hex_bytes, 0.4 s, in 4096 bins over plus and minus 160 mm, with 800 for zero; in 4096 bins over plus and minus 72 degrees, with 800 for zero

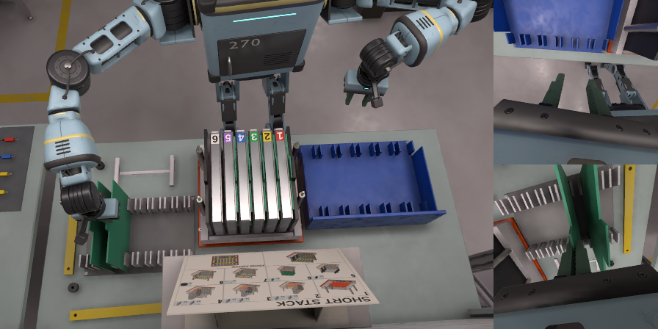R -388 1111 271, -1 100 0, -100 -1 -6, 4. L 336 1019 607, 0 100 0, -99 1 11, 39. Base. Camera 2119, 1 93 37, 100 -1 0

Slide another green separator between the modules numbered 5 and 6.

7A47FA645800800800FEF800800800800800800A60800800800
